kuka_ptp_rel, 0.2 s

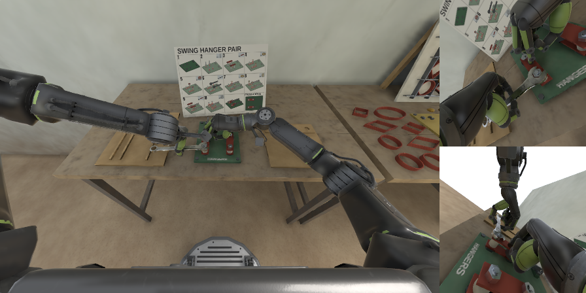R joints 54 27 -57 84 118 -50 -65, 491 45 43, 2 62 -79, 1 79 62, 0, tips 21 44 80, 17 50 125, 6 44 75, -10 40 66, -22 38 60. L joints 115 35 -125 124 58 -68 94, 447 142 29, -3 14 -99, -100 2 3, 4, tips 18 -33 107, 18 -59 108, 7 -45 62, -10 -43 56, -22 -42 51. Torso joints 328. Base. Head 0 50. Camera 97 0 463, 64 0 -76, 0 -100 0

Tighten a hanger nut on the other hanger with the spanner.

R: SET_index({index_x -1.0, index_y 0.2, index_z 0.1})
L: PTP_REL {A1 0.01, A2 1.44, A3 -0.37, A4 -1.13, A5 -0.67, A6 3.98, A7 -6.15}
L: GRIP(0.0)
SET_base({forward 0.0, left 0.0, turn_left 0.04})
